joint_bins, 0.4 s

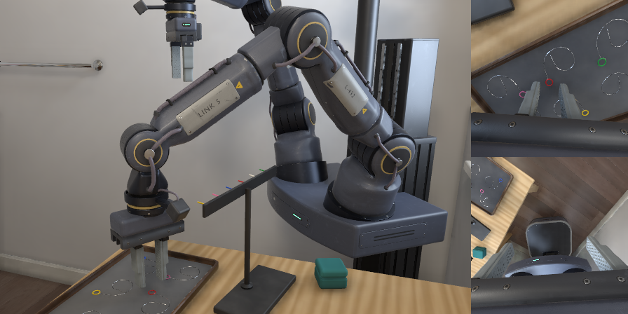R joints -44 28 -13 64 -11 99 31, 441 -37 1136, 0 0 -100, 0 -100 0, 110. L joints -3 48 -15 74 -11 57 107, 573 275 821, 0 0 -100, 95 32 0, 29. Torso joints 445. Camera 653 913 1191, -33 -91 -25, -94 34 1

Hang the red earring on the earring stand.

128 127 128 129 128 128 128 255 127 128 128 128 128 128 129 66 128
